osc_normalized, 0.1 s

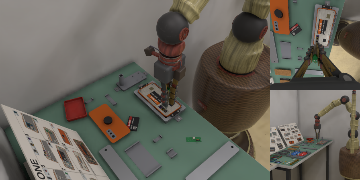R 493 88 948, -1 0 -100, -96 -29 0, 10. Base. Camera 843 512 1567, -33 -61 -72, -86 51 -4

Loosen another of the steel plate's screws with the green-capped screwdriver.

[0.000, 0.000, 0.000, -0.010, 0.011, -0.344, 1.00, 0.000, 0.000, 0.000]
